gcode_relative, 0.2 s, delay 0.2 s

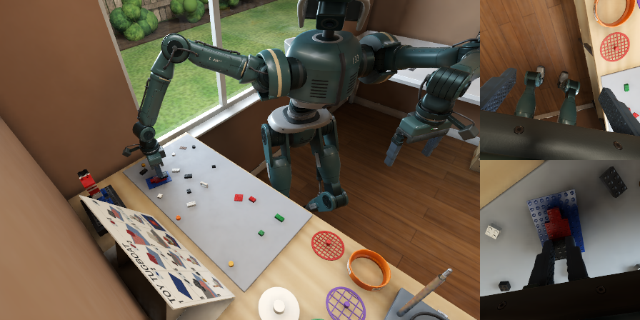R 39 -678 50, 0 0 -100, -98 -21 0, 16. L 475 21 310, 0 0 -100, 0 -100 0, 110. Base. Camera 851 -540 797, -71 18 -68, 28 96 -4

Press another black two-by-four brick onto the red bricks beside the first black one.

T1 G91 G1 X1.2 Y2.8 Z-13.7 A0.4 B-0.3 C0.5 S15.7
